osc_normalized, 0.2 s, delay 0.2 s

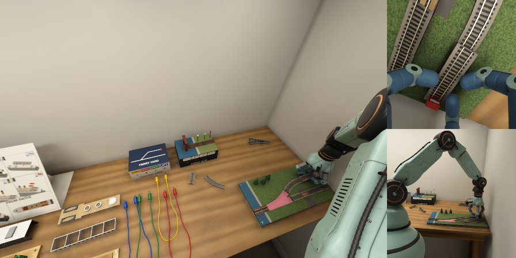R 313 -419 34, 0 0 -100, 100 10 0, 26, tips 0 -25 133, 16 10 132, -15 10 132. Base. Camera 53 194 682, 72 -14 -68, -20 -98 0

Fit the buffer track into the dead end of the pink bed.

[0.007, -0.011, -0.010, 0.004, 0.014, 0.002, 0.85, 0.000, 0.000, 0.000, 0.000, 0.000, 0.000, 0.000, 0.000, 0.000, 0.000, 0.000, 0.000]
